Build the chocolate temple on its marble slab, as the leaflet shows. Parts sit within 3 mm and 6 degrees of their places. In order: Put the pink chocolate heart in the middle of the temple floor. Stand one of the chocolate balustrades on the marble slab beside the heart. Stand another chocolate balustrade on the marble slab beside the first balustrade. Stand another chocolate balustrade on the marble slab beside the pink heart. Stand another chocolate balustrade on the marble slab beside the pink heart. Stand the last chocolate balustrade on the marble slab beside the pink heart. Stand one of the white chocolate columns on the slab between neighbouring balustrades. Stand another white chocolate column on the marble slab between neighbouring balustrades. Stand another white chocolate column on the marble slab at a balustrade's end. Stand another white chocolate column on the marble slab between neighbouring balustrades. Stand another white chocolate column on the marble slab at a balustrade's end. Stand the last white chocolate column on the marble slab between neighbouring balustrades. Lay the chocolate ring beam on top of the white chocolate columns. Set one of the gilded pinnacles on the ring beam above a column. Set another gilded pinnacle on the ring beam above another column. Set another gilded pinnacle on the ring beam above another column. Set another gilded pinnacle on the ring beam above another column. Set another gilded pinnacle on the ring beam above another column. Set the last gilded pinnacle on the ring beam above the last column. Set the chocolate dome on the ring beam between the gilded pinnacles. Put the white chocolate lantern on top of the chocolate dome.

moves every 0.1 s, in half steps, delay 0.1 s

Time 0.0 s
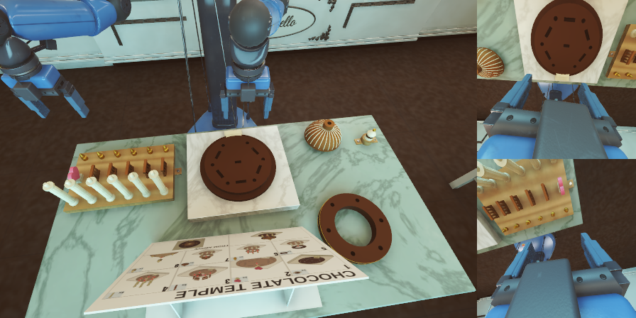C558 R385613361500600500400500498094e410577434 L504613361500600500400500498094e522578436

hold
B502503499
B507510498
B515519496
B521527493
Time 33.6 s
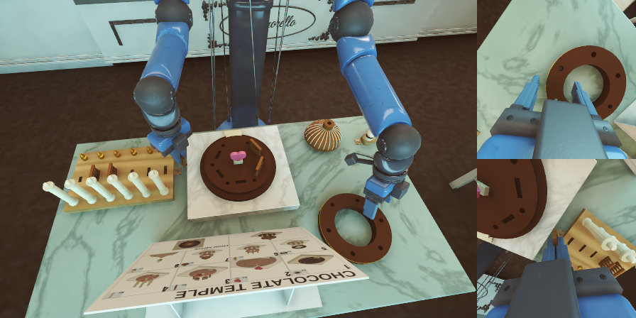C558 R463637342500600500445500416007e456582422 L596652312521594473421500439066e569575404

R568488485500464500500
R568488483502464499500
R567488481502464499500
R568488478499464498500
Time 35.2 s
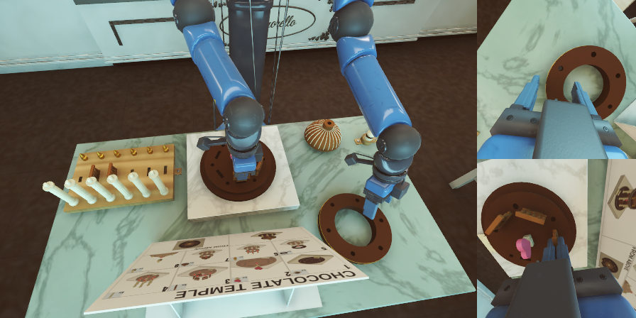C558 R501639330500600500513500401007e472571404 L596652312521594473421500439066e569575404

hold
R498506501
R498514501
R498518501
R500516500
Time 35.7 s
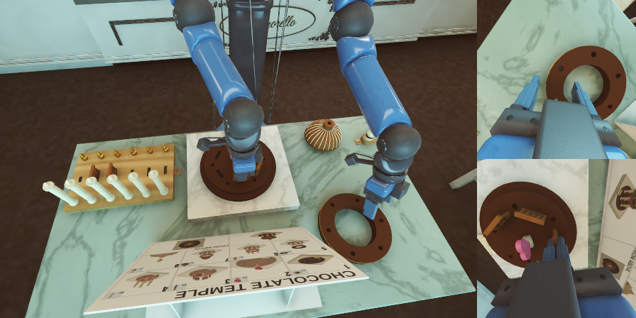C558 R501642330500600500513500401007e472571404 L596652312521594473421500439066e569575404

R500514500
R500512500
R500508500
hold
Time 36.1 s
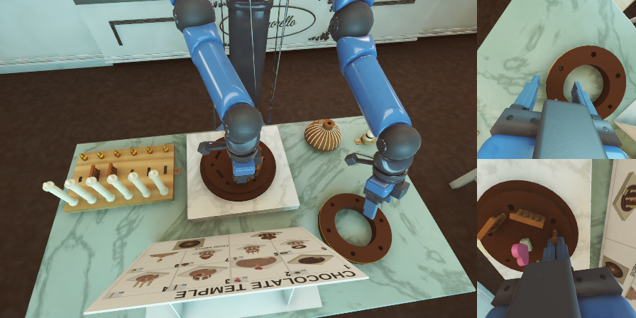C558 R501644330500600500513500401007e472571403 L596652312521594473421500439066e569575404

R498500501
hold
hold
hold
R500500500500500500525
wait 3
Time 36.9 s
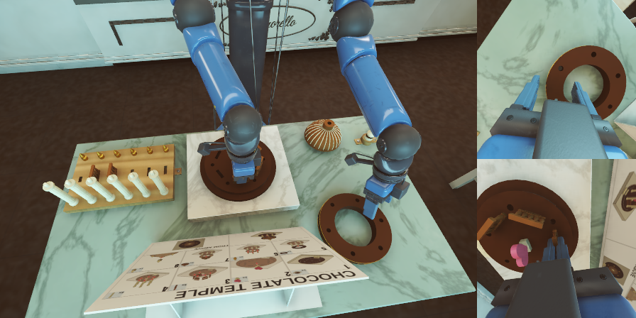C558 R501645330500600500513500401012e472571403 L596652312521594473421500439066e569575404

hold
hold
hold
hold
R500486500
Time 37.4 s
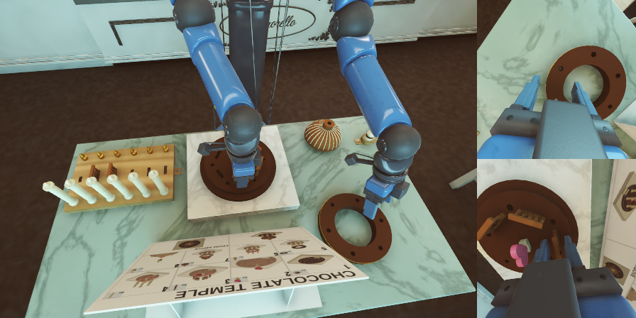C558 R501644330500600500513500401032e472571403 L596652312521594473421500439066e569575404

R498470501
R488452505500504500500
R474442509500512500500
R453450515500522500500
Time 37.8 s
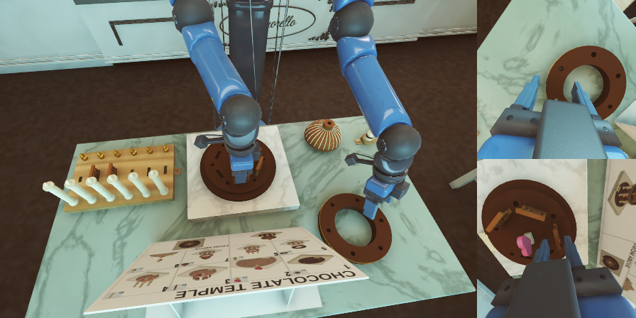C558 R497634331500600499507499400032e470573406 L596652312521594473421500439066e569575404

R434466523501530502500
R424484524501536502500
R422496525500538500500
R421502523500536500500
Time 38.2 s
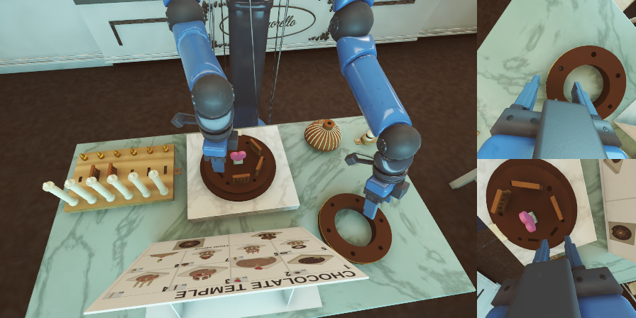C558 R482630336500600499483499401032e463578413 L596652312521594473421500439066e569575404

R423502522501536502500
R423502519501536502500
R423504519500536500500
R420504516500536500500
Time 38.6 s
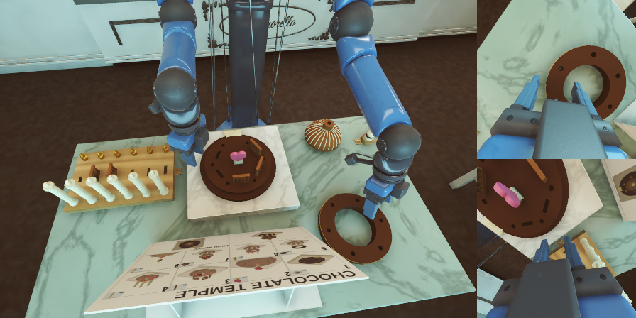C558 R465631340500600500457500410032e457581419 L596652312521594473421500439066e569575404

R421504514500536500500
R421504511500536500500
R422504509501536502500
R421502505501536502500
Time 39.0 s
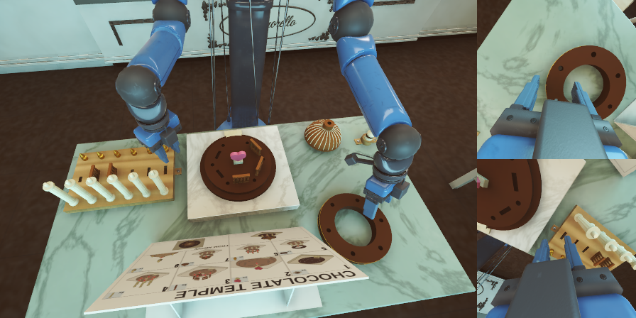C558 R446632342500600500431500427032e452582422 L596652312521594473421500439066e569575404

R420502504500536500500
R420502501500536500500
R419504499501536502500
R419504496501536502500
